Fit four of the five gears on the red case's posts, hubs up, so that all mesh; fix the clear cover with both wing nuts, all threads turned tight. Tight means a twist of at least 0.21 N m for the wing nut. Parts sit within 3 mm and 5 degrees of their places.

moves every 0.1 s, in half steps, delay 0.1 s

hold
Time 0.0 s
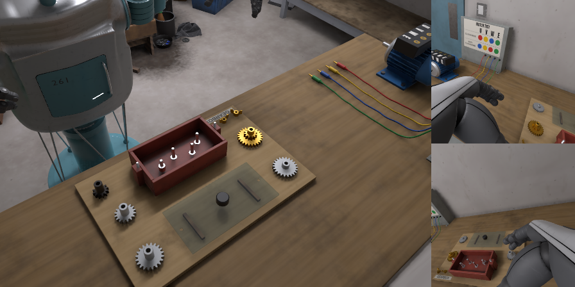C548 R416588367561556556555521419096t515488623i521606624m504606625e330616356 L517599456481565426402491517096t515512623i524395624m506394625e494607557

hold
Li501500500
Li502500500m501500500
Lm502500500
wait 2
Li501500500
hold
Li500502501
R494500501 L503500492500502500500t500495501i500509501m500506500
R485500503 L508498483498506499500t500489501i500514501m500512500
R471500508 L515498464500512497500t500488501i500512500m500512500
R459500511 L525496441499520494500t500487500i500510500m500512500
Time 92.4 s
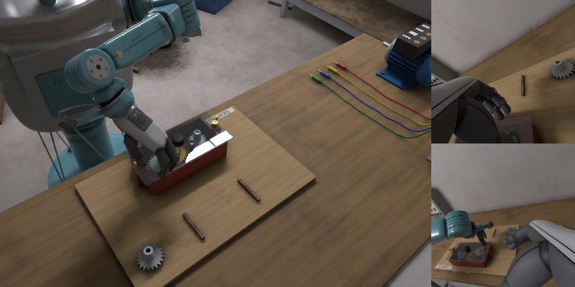C548 R400588371561556556555521419096t515488623i521606624m504606625e317618361 L475638359500600500407500537033t516476624i524428625m506429626e484594434

L487502497500506500500
L487500497500506500500t501505501
L486500499500506500500
L484500501500506500500t500505501
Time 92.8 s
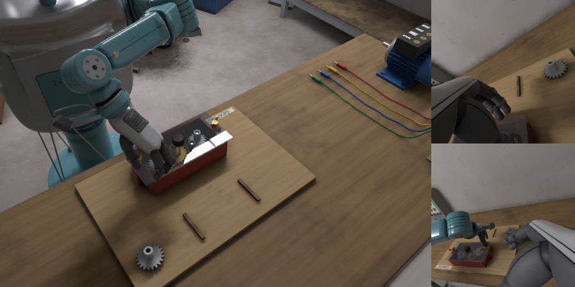C548 R400588371561556556555521419096t515488623i521606624m504606625e317618361 L473638359500600500408500540034t516478625i524428625m506429626e483593434

L488500503500506500500
L490500507500506500500
L490500510500506500500t499504500
L490500510500506500500t498504500
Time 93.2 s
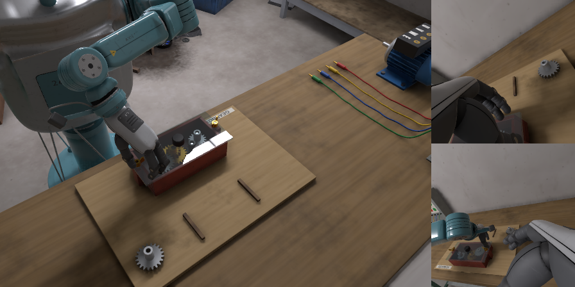C548 R400588371561556556555521419096t515488623i521606624m504606625e317618361 L470638360500600500410500544035t517478625i524428625m506429626e484592435

L491500511500506500500
L494500511500506500500t497504500
L499500512500506500500
L503500512500506500500t496502500
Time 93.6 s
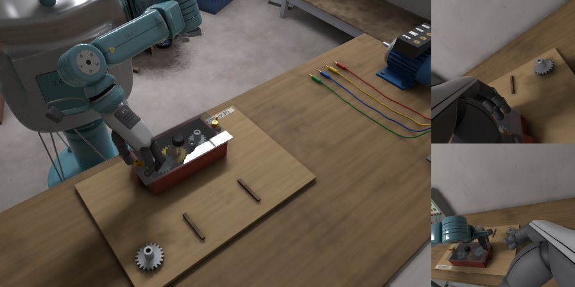C548 R400588371561556556555521419096t515488623i521606624m504606625e317618361 L469638362500600500412500548036t517480625i524428625m506429626e486592436

L506500512500506500500
L504500511500506500500
L505500509500506500500t496500499
L510500507500506500500t496499499
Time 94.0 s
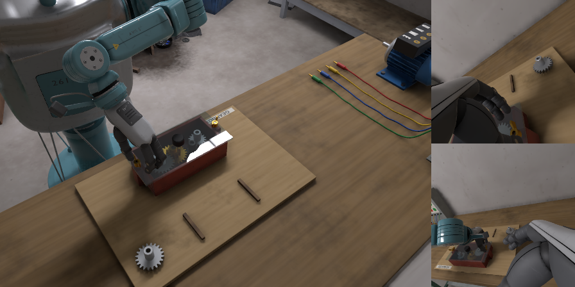C548 R400588371561556556555521419096t515488623i521606624m504606625e317618361 L469638364500600500415500552037t516481625i524428625m506429626e489592439

L514500505500506500500t496498499
L515500504500506500500
L516500502500506500500t497497500
L514500501500506500500t497496500
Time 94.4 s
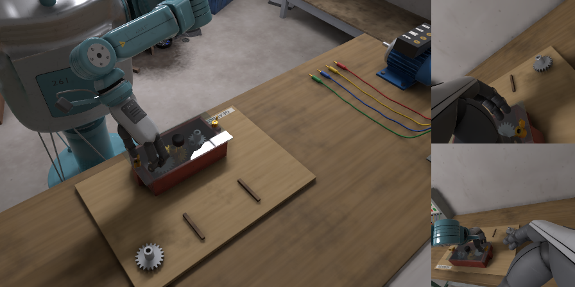C548 R400588371561556556555521419096t515488623i521606624m504606625e317618361 L471638365500600500417500556038t514481624i524428625m506429626e492592440

L512500497500506500500t498495500
L512500494500506500500t499495499
L512500491500506500500t499495499
L510500490500506500500t500495499
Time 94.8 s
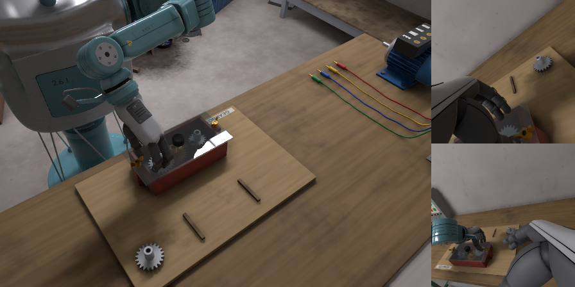C548 R400588371561556556555521419096t515488623i521606624m504606625e317618361 L474638364499600500420500560036t513480624i524428625m506429626e494593441

L510500490500506500500t501495499
L507500490500506500500t502495499
L504500488500504500500
L501500488500504500500t502496500
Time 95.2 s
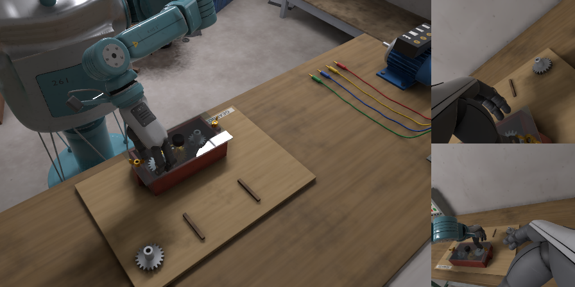C548 R400588371561556556555521419096t515488623i521606624m504606625e317618361 L475638362499600500422500563034t513478624i524428625m506429626e494593441

L497500488500506500500t503496500
L497500488500506500500
L497502488500504500500t503498500
L497502488500504500500t503500500
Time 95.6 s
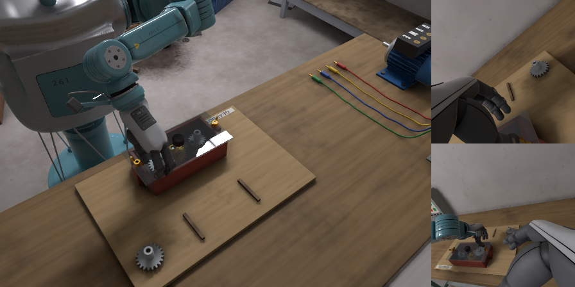C548 R400588371561556556555521419096t515488623i521606624m504606625e317618361 L475638360499600500425499566032t514475624i524428625m506429626e493594440

L496500489500506500500
L492500491500506500500t503501501
L489500494500504500500
L488500493500504500500t503501501e492496497
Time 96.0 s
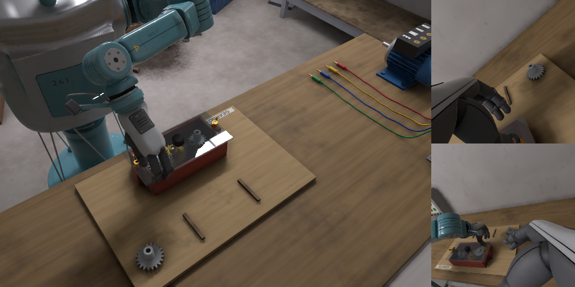C548 R400588371561556556555521419096t515488623i521606624m504606625e317618361 L474638358500600500428499569033t514476624i524428625m506429626e492594439

L488502493500506500500t504501500e494496498
L488502493t504502500e496500499
L488502496500504500500e494496498
L487500500500506500500e497498498
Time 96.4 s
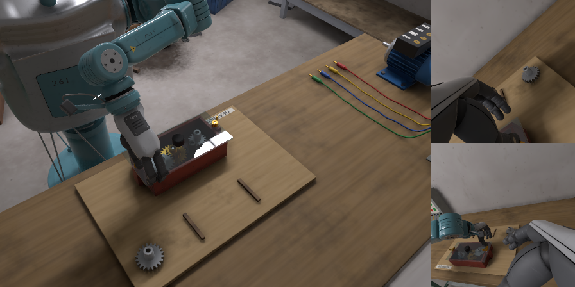C548 R400588371561556556555521419096t515488623i521606624m504606625e317618361 L472638357500600500430500571032t515476624i524428625m506429626e491593439

L488500503500506500500t503503500
L489502504500504500500
L488502503500504500500t502504501
L486502505500506500500t502505501
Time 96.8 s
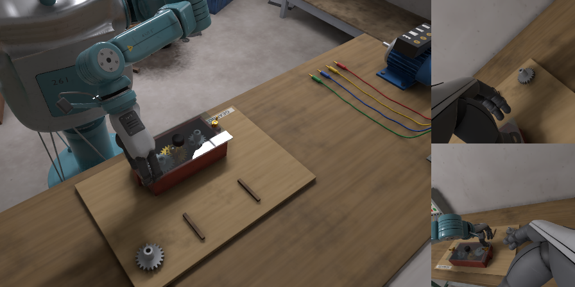C548 R400588371561556556555521419096t515488623i521606624m504606625e317618361 L470638357500600500433500574031t516475624i524428625m506429626e491594439

L488502506500506500500t501506501
L493502510500506500500
L495500514500506500500t500506501
L496500512500506500500t499506501
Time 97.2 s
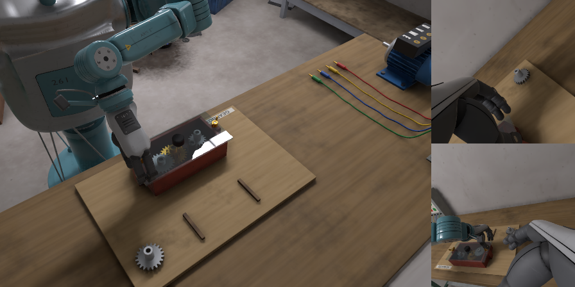C548 R400588371561556556555521419096t515488623i521606624m504606625e317618361 L468639358500600500437500577033t518476624i524428625m506429626e492594440

L496500512500506500500t498506500
L499500512500506500500t497505500
L503500512500506500500
L507500510500506500500t496503500
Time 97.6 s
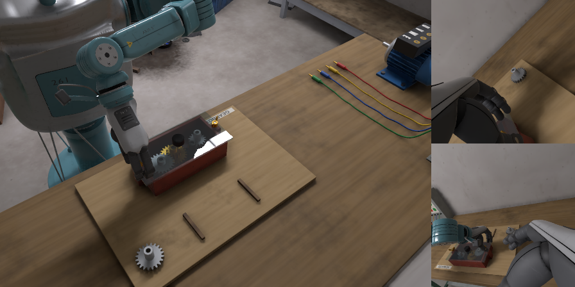C548 R400588371561556556555521419096t515488623i521606624m504606625e317618361 L467639361500600500440500580036t517480625i524428625m506429626e495593442

L508500509500506500500t497501500
L508500509500506500500t496501500
L511500509500506500500t496500500
L514500505500506500500
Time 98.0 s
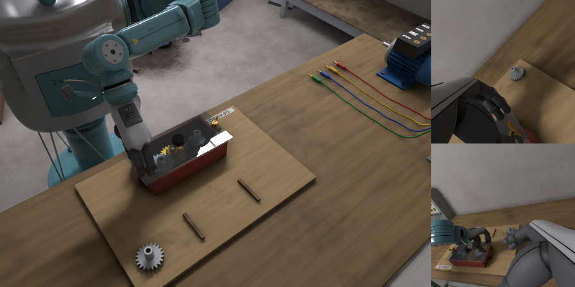C548 R400588371561556556555521419096t515488623i521606624m504606625e317618361 L468639363500600500444500583037t517481625i524428625m506429626e497594444

L513502500500506500500t496499500
L514500498500506500500t496498499
L515500497500506500500t496497499
L515500497500506500500t497496499
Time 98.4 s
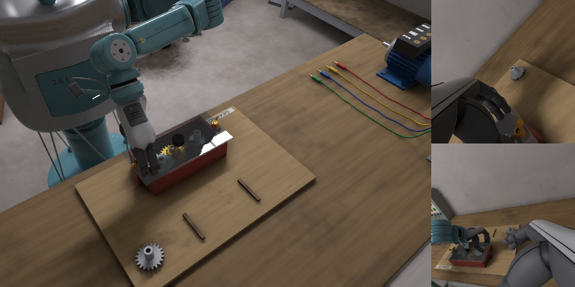C548 R400588371561556556555521419096t515488623i521606624m504606625e317618361 L471639363499600500447500585038t515481625i524428625m506429626e499595445

L512500494500506500500t497495499
L509500489500506500500t498495499
L507500488500506500500t499495500
L504500488500506500500t501495500
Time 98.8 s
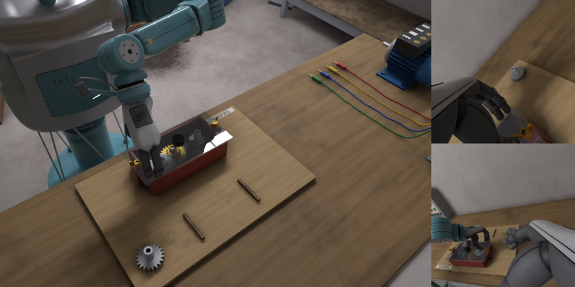C548 R400588371561556556555521419096t515488623i521606624m504606625e317618361 L473639361499600500451500587036t512480624i524428625m506429626e500596445

L504500488500506500500
L504500488500506500500t502495500
L499500489500506500500t502495499
L496500489t503496499
